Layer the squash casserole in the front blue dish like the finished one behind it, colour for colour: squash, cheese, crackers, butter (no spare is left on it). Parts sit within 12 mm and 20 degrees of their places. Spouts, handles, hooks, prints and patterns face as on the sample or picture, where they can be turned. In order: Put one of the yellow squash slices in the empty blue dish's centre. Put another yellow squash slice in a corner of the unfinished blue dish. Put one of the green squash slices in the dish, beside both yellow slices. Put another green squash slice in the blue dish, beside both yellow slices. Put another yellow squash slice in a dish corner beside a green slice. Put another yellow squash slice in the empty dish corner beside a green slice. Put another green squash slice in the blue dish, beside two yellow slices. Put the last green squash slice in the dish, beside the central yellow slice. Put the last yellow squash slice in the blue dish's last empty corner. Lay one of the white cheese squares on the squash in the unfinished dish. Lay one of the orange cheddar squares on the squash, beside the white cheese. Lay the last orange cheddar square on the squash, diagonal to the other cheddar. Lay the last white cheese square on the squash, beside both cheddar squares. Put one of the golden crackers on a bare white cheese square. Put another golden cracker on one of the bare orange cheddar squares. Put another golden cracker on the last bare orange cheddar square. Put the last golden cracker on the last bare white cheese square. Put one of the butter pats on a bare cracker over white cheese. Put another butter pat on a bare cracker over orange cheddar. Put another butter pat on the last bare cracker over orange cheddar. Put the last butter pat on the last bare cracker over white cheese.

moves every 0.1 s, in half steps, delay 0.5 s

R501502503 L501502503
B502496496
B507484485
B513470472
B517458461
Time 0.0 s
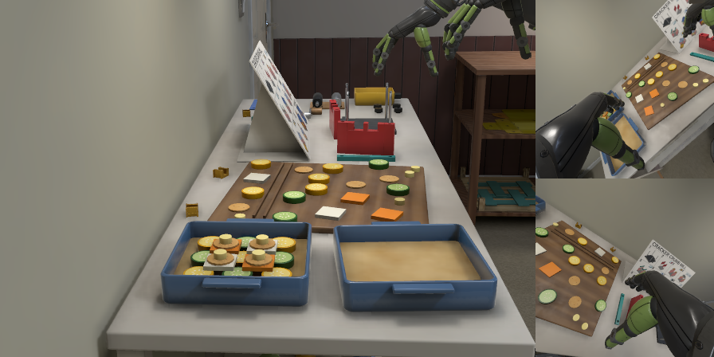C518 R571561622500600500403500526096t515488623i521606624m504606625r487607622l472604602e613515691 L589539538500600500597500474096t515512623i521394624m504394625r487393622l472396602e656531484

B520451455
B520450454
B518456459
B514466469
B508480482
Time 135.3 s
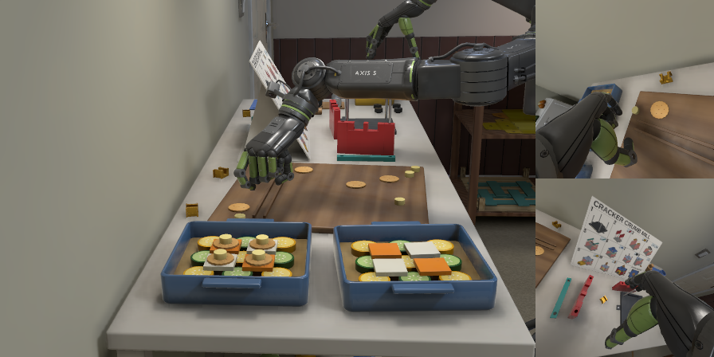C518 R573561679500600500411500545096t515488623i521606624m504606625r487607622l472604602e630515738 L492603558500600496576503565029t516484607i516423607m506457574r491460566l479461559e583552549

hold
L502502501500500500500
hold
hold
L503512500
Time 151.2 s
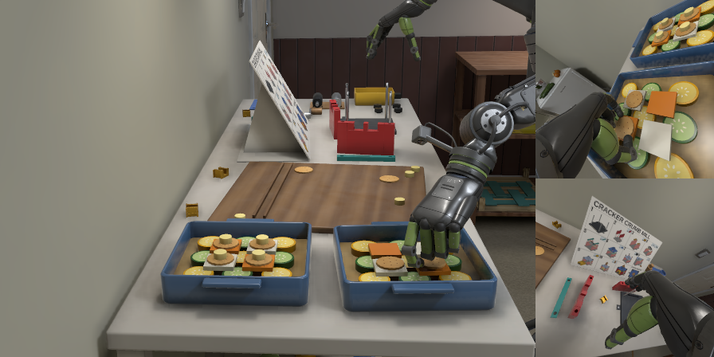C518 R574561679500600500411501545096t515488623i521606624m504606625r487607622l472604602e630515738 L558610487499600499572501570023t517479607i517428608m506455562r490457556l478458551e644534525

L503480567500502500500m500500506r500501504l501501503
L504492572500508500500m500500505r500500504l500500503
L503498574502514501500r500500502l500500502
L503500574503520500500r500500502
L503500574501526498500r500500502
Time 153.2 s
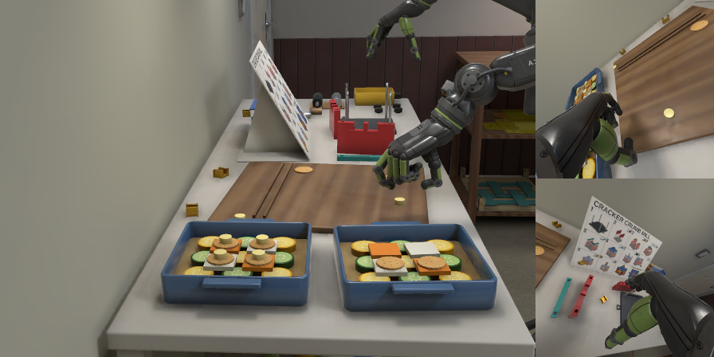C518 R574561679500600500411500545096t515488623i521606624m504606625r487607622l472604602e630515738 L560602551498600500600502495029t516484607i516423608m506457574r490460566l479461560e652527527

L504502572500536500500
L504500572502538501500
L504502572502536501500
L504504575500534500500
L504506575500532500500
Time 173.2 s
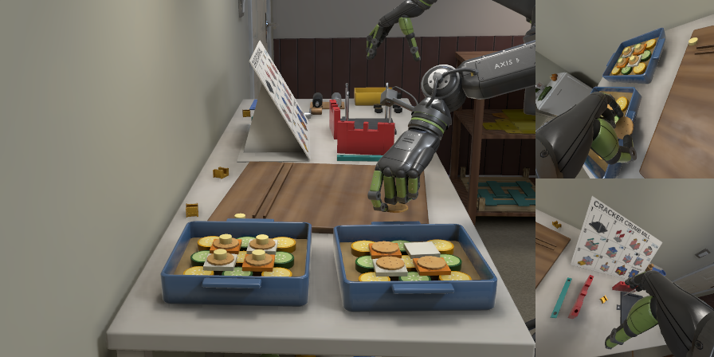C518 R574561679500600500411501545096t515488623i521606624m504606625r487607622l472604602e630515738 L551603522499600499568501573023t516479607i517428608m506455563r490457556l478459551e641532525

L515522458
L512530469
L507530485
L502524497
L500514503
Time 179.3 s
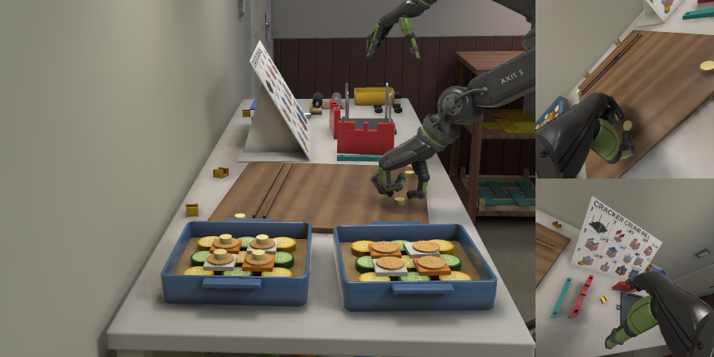C518 R574561679500600500411501545096t515488623i521606624m504606625r487607622l472604602e630515738 L560616566500600500594500465010t517471607i518435608m506456574r490460566l478461560e638529526

Lt501497499m500500497r500500497l501500497
L502502501m500500497r500500497l500500498
Li500503499m500500497l500499498
L502490501m500500497r500499498l500499498
L500476500
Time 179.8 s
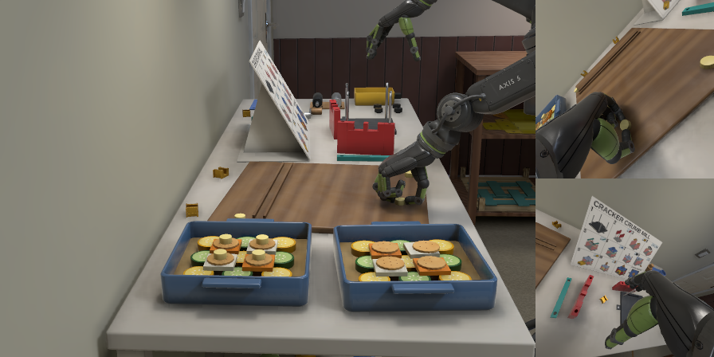C518 R574561679500600500411501545096t515488623i521606624m504606625r487607622l472604602e630515738 L560617567500600500594500465007t517470606i518438607m506456573r490460565l479461558e638529526

L498456493500498500500e522478505
L498442480500496500500e529472508
L491446450500492500500e532476508
L482462419500488500500e532494502
L479482404499486502500
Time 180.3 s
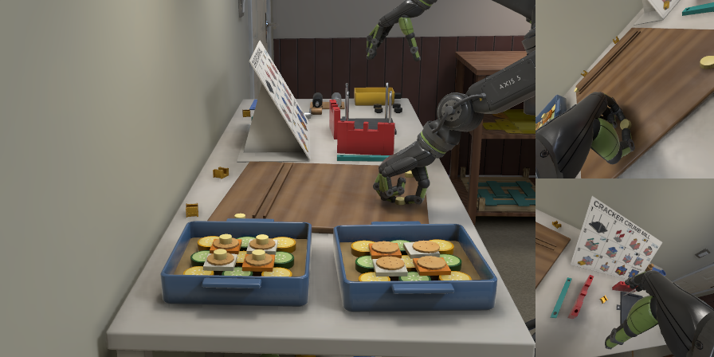C518 R574561679500600500411501545096t515488623i521606624m504606625r487607622l472604602e630515738 L560616566500600500594500465006t518468606i518439608m506456568r490460560l479460555e638529526

L480496400500486500500
L478500399500486500500
L478500399499486502500
L480502400499486502500
L480502400500484500500
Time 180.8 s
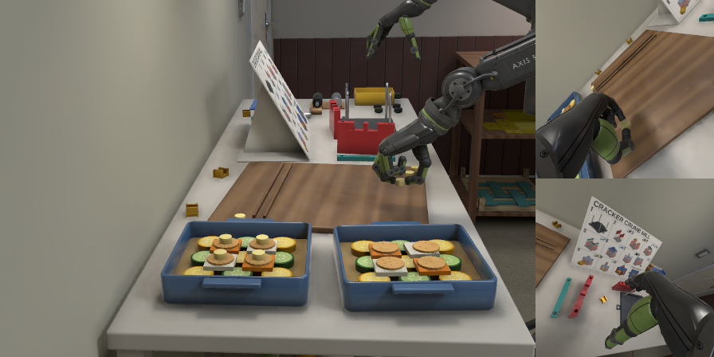C518 R574561679500600500411501545096t515488623i521606624m504606625r487607622l472604602e630515738 L557603553500600500596500472006t518468606i518439608m506456567r490459560l479460554e647524527

L478500399498484499500
L478500399497486500500
L479500401497486500500
L480502403497488500500
L481504411499492502500
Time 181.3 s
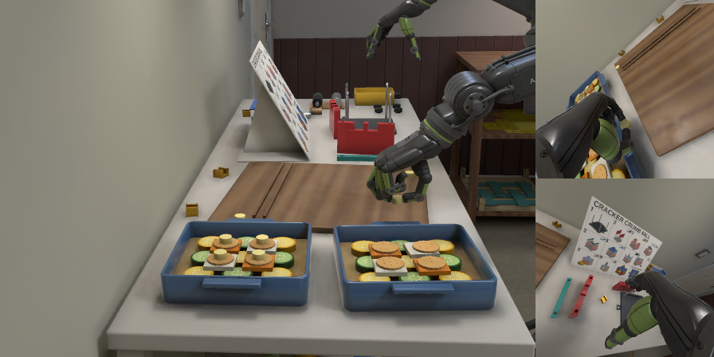C518 R574561679500600500411501545096t515488623i521606624m504606625r487607622l472604602e630515738 L552603527500600501599501484006t518468606i518439608m506456567r490459560l479460554e647531525

L484510424499494502500
L489520446
L495528468
L498526486
L501520496
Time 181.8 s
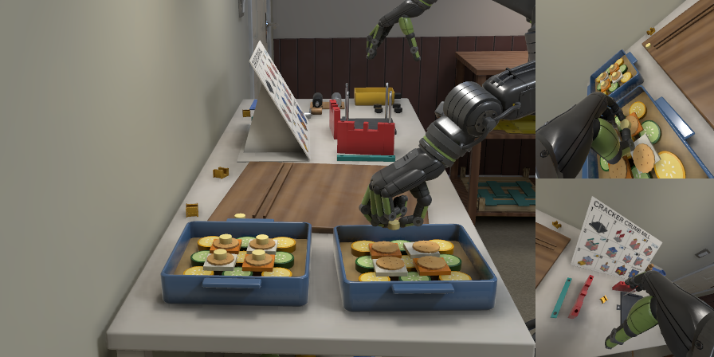C518 R574561679500600500411500545096t515488623i521606624m504606625r487607622l472604602e630515738 L546603499500600500600500497006t518468606i518439608m506456567r490459560l479460554e638540524

L502512501
L502504501
hold
hold
Lt499499500m500500499r500499499
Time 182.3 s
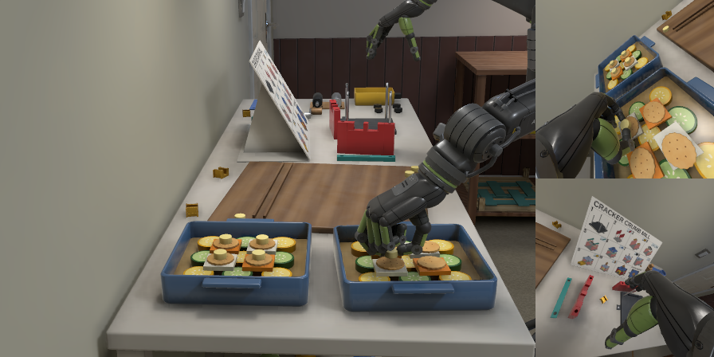C518 R574561679500600500411500545096t515488623i521606624m504606625r487607622l472604602e630515738 L543608486500600501600500499006t518468606i518439608m506456567r490459560l479460554e628546525

L502498501i500501500m500500499r500500499
L502496501t500501500i500499500m500500501r500501500
L503494502t501504501i500497500m500500501r500500501
L502486507t500505501i499496500
L505476517t500504500
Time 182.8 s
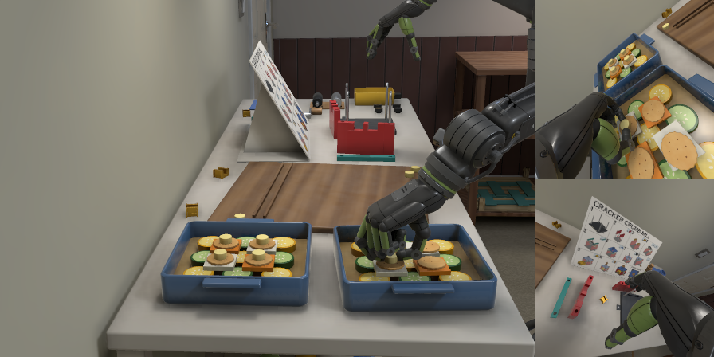C518 R574561679500600500411501545096t515488623i521606624m504606625r487607622l472604602e630515738 L543610486499600500600501499006t518468606i518439608m506456567r490459560l479460554e628547525

L510474542t500501499i500498500m500500503r500500502l500500502
L517476565500502500500t500500499m500500505
L521484580500506500500m500500505r499500503
L521494586500510500500t499500500m500500504l500500502
L523500590501516498500r500500502
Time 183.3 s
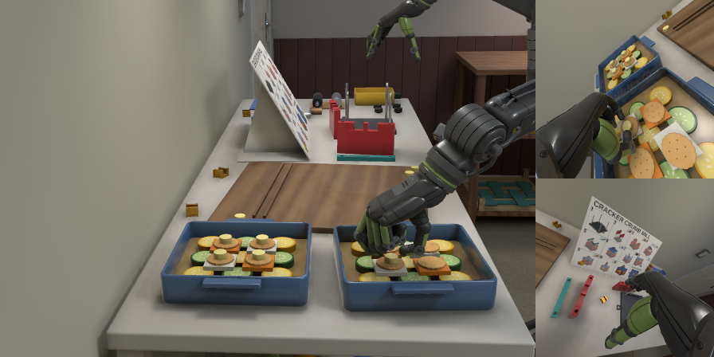C518 R574561679500600500411501545096t515488623i521606624m504606625r487607622l472604602e630515738 L544606487499600500600501499013t518473607i517434608m506456567r490459560l479460554e630545524

L522500591501524498500r500500502l500500502
L520500590502530501500
L522502589502534501500
L523502590501538498500r500501501l500501501
L523500590501538498500
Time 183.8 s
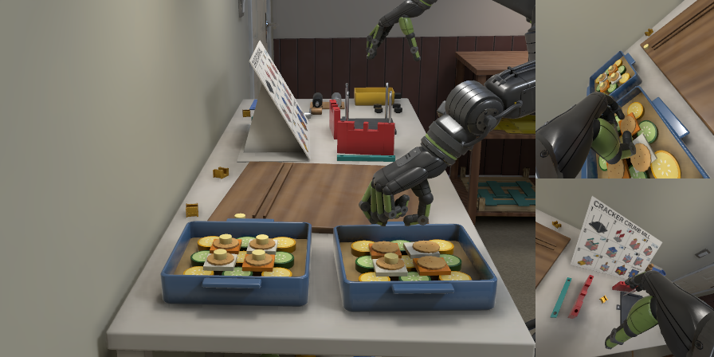C518 R574561679500600500411501545096t515488623i521606624m504606625r487607622l472604602e630515738 L548603506500600499600500494013t517473606i518434608m506457573r490459563l478460557e641538524

L522500589500538500500
L522502589500538500500l501500501
L522502589502536501500
L522500589503536500500
L522500589501538498500
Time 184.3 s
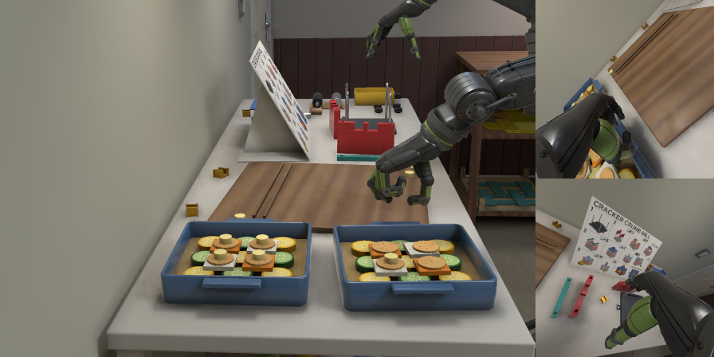C518 R574561679500600500411501545096t515488623i521606624m504606625r487607622l472604602e630515738 L554603530500600500593500464013t517473606i518434608m506456574r490459565l478460559e648537524

L522500589500538500500
L522502589500538500500
L522502589500536500500
L522502589501536498500
L523502590501538498500
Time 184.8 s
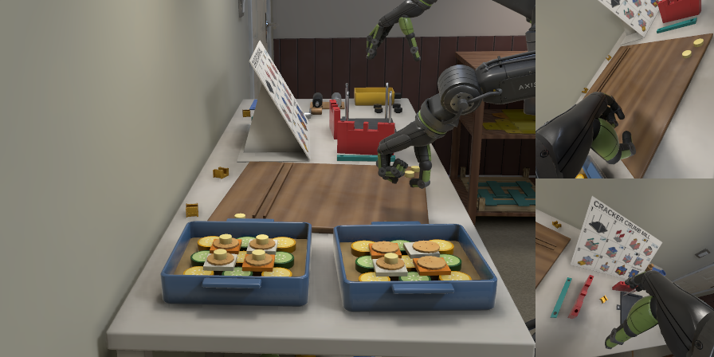C518 R574561679500600500411501545096t515488623i521606624m504606625r487607622l472604602e630515738 L560603555500600500575500433013t517473606i518434608m506456574r490460566l479461560e648538524

L523500590500538500500
L523502587500536500500
L523504587502534501500
L521508586502530501500
L520514577500522500500
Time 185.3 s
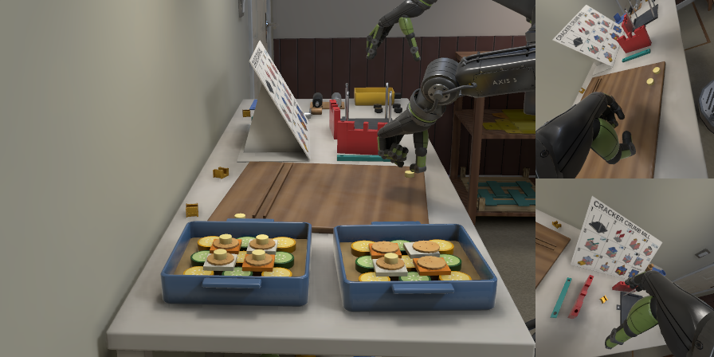C518 R574561679500600500411500545096t515488623i521606624m504606625r487607622l472604602e630515738 L565603579500600500546500411013t517473606i518434608m506456574r490460566l479461560e640539524

L517520562501516498500
L510520539501510498500
L507520521
L504514508
hold
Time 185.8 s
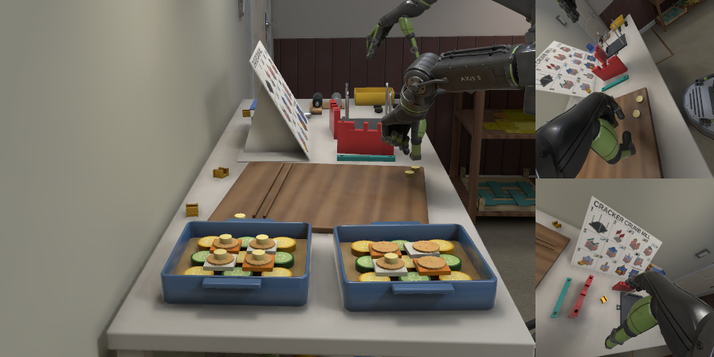C518 R574561679500600500411500545096t515488623i521606624m504606625r487607622l472604602e630515738 L571604603499600500516500401013t517473606i518434608m506456574r490460566l479461560e625542526

hold
hold
L503512500
L504526501
L503536502
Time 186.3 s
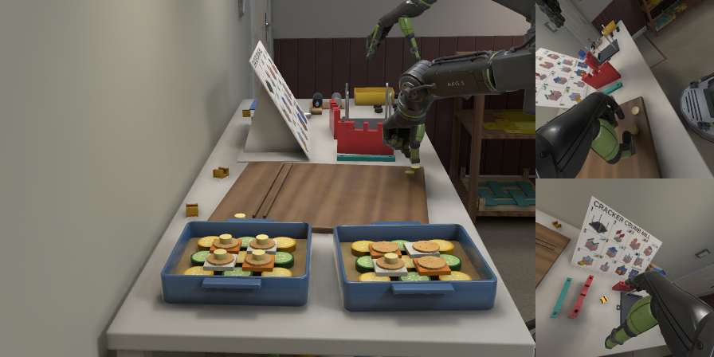C518 R574561679500600500411501545096t515488623i521606624m504606625r487607622l472604602e630515738 L572608610500600500510500400013t517473606i518434608m506456574r490460566l479461560e616543528

L502538501t500495500i500505500
L502530501
L502518501i500505500
L502508501
Lt500501500i500502499l500500499
Lt501500499i501503498m500500497r500500497l500500497
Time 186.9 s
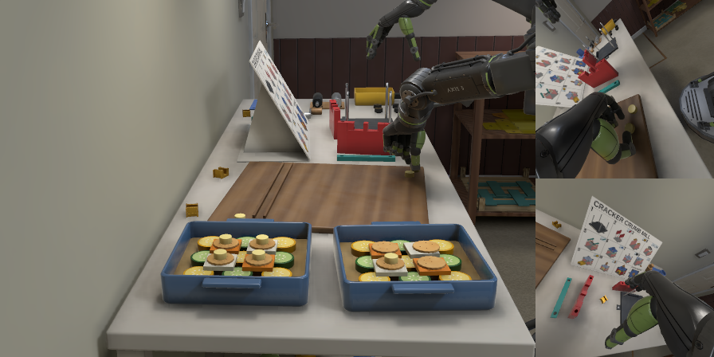C518 R574561679500600500411501545096t515488623i521606624m504606625r487607622l472604602e630515738 L573614610500600500510500400013t517473606i518434608m506456574r490460566l479461560e614544529

hold
Lt500498499i500503499m500500497r500500497l501500497
L502502501m500500497r500500497l501499498
L502500501m500500497l500499498
L502488501r500499498
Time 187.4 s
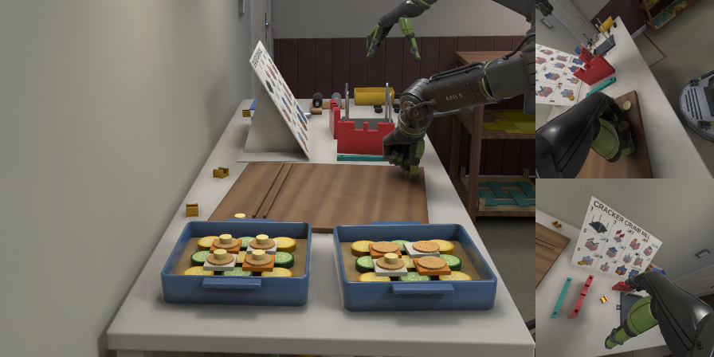C518 R574561679500600500411501545096t515488623i521606624m504606625r487607622l472604602e630515738 L573617610500600500510500401007t517470606i518438608m506457574r490460566l479461559e613544529

L501474498
L499454492499498502500
L495442478499494502500
L491450457500488500500e550494486
L486466438500480500500e560494486
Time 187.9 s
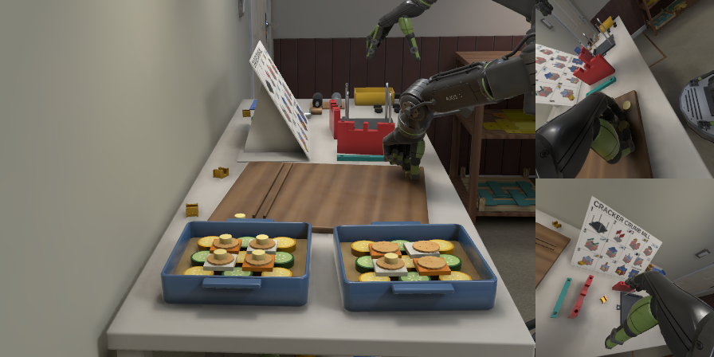C518 R574561679500600500411501545096t515488623i521606624m504606625r487607622l472604602e630515738 L573617610500600500510500401006t518469606i518439608m507456569r490460561l479460555e613544529

L482484427500474500500e564490487
L478496424500468500500
L478500424500464500500
L480502423500464500500
L481502424500464500500
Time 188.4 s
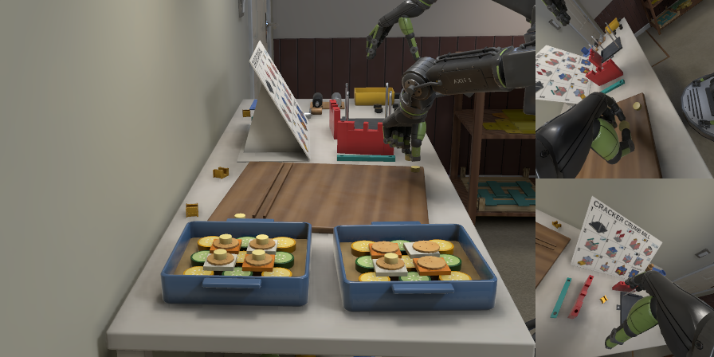C518 R574561679500600500411501545096t515488623i521606624m504606625r487607622l472604602e630515738 L571604603500600500517500401006t518469606i518439608m507456568r490459560l478460555e625542525

L480502425500464500500
L478502424500464500500
L480502423498462499500e527496501
L481500424497462500500
L480500423499464502500
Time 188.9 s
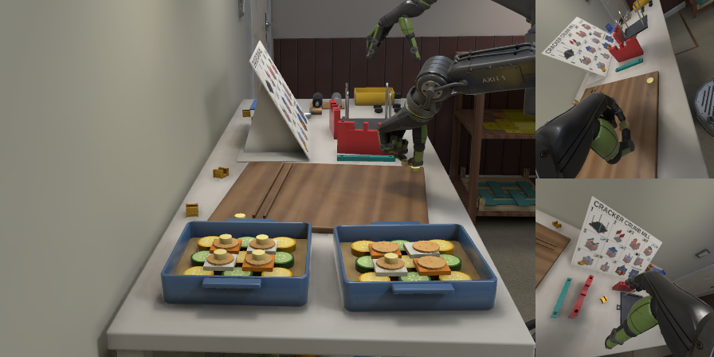C518 R574561679500600500411501545096t515488623i521606624m504606625r487607622l472604602e630516738 L566603583500600500544500410006t518469606i518439608m507456568r490459560l478460555e637539524

L480502423500464500500
L478502424500462500500
L480500425497464500500
L481500424497464500500
L480500423500464500500
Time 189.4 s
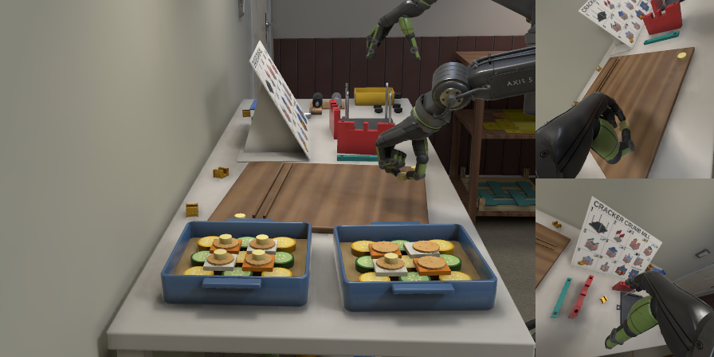C518 R574561679500600500411501545096t515488623i521606624m504606625r487607622l472604602e630516738 L560603562500600500573500431006t518469606i518439608m507456568r490459560l478460555e646537524

L478502424500464500500
L480502425499464502500
L480500425499466502500
L481502424498472499500
L480502423498478499500
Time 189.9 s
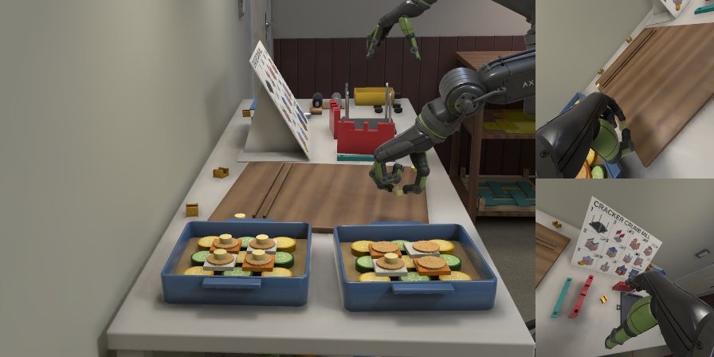C518 R574561679500600500411501545096t515488623i521606624m504606625r487607622l472604602e630516738 L554603540500600500592500460006t518469606i518439608m507456568r490459560l478460555e647535525

L478504424499486502500
L480508428499492502500
L485518445
L492528465
L495528483
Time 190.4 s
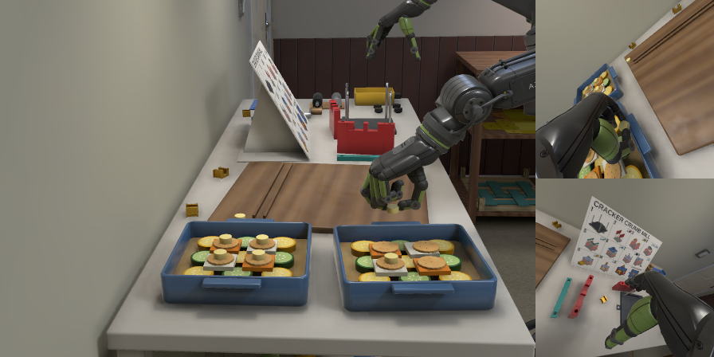C518 R574561679500600500411500545096t515488623i521606624m504606625r487607622l472604602e630516738 L549603519500600501600500491006t518469606i518439608m507456568r490459560l478460555e643533525

L501522496
L502512501
hold
L500502503500498500500
hold
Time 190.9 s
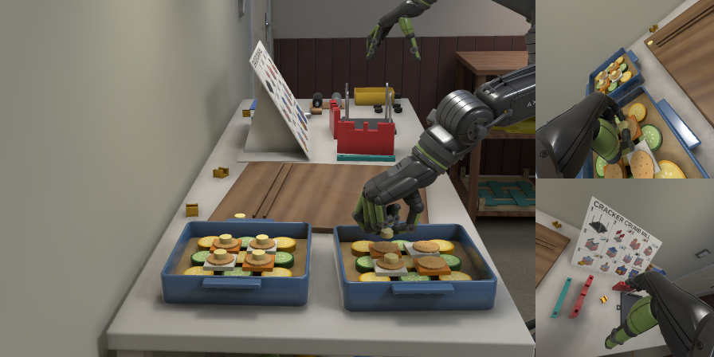C518 R574561679500600500411500545096t515488623i521606624m504606625r487607622l472604602e630516738 L544607502500600501600500499006t518469606i518439608m507456568r490459560l478460555e636540524

hold
L502500501i501502499
L502498501t500499500i500501500
L502496501t500501500i500499500
L500494503t500504501i499497500
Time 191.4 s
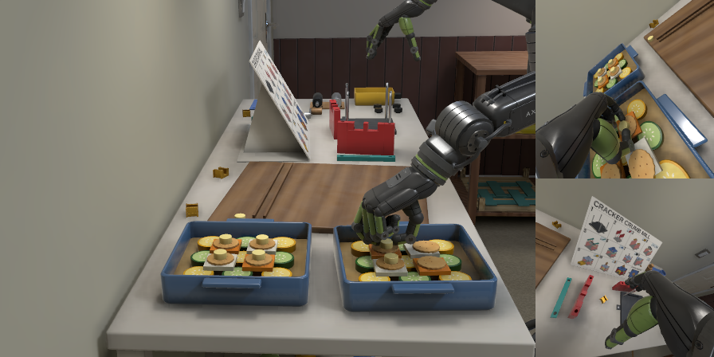C518 R574561679500600500411501545096t515488623i521606624m504606625r487607622l472604602e630516738 L544610501500600500600500499006t518469606i518439608m507456568r490459560l478460555e635541524

L496486505t500505500i500496499
L491476511i500496500
L476474524t500501500m500500503r500500502l500500502
L457476538m500500504
L450484544500494500500m500500505
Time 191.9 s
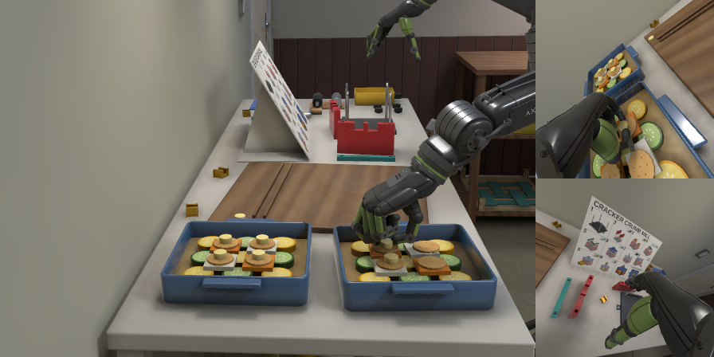C518 R574561679500600500411501545096t515488623i521606624m504606625r487607622l472604602e630516738 L544609501500600500600500500007t518469606i518438608m506456568r490459560l478460555e635541524

L448494546500488500500r500500502l500500502
L450498544500478500500r500500502
L450500544500472500500r500500502
L448502546500466500500m500500501r500500502
L448502546500462500500l501501501
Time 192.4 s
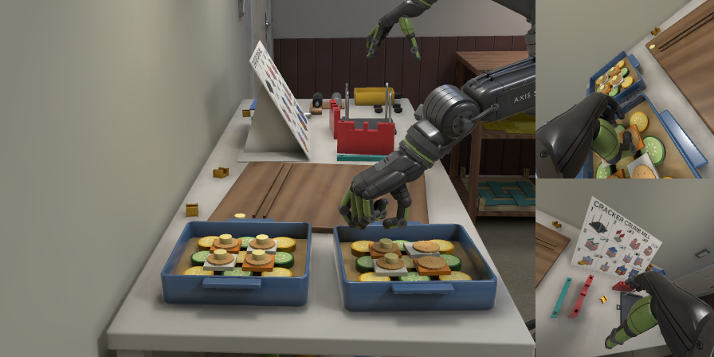C518 R574561679500600500411500545096t515488623i521606624m504606625r487607622l472604602e630516738 L538603505500600500600500500013t518473606i518433608m506457571r490459562l478460556e632539525

L450500544499462502500
L450500544500462503500r500500501
L450500544502462501500l500501501
L450500544500462500500
L448500543500462500500
